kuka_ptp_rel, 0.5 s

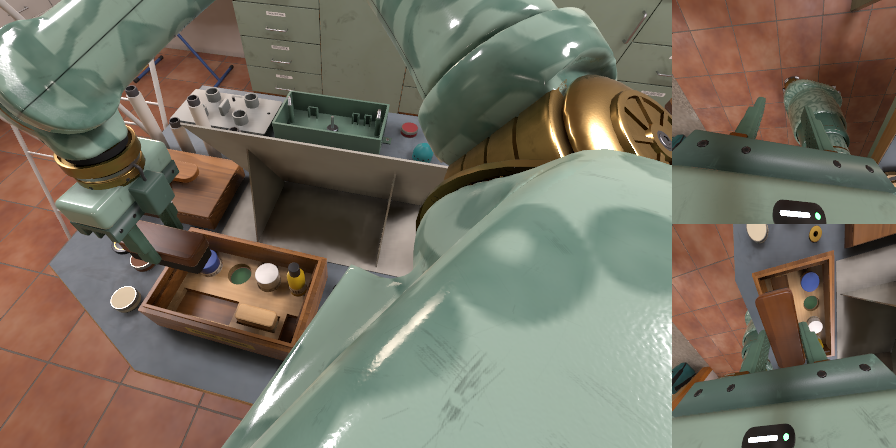R joints 122 33 -120 115 128 -77 76, 416 -130 224, -2 5 -100, 31 -95 -6, 41. L joints 70 73 -86 135 100 -97 93, 317 296 115, -2 0 -100, 2 -100 -1, 51. Torso joints 351. Base. Head -57 54. Camera 101 -61 577, 31 -49 -81, -84 -54 0

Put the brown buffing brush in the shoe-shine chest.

R: PTP_REL {A1 -10.17, A2 -3.30, A3 -4.22, A4 -2.24, A5 -14.22, A6 8.96, A7 1.64}
R: GRIP(35.3)
L: PTP_REL {A1 0.17, A2 0.08, A3 0.07, A4 0.18, A5 0.22, A6 -0.18, A7 0.14}
SET_torso({t1 -1.1})
